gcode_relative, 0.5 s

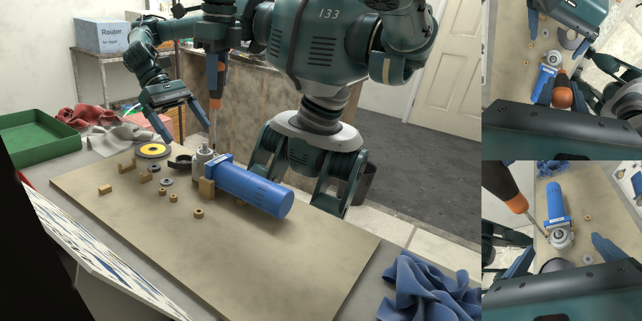R 396 -108 136, -1 77 -64, 100 2 0, 110. L 356 -60 251, 0 0 -100, -97 -22 0, 29. Base. Camera 875 406 438, -71 -52 -47, -62 78 7

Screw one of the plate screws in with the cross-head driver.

T2 G91 G1 X0.3 Y0.2 Z-0.6 A0.2 B0.2 C57.6 S0.0
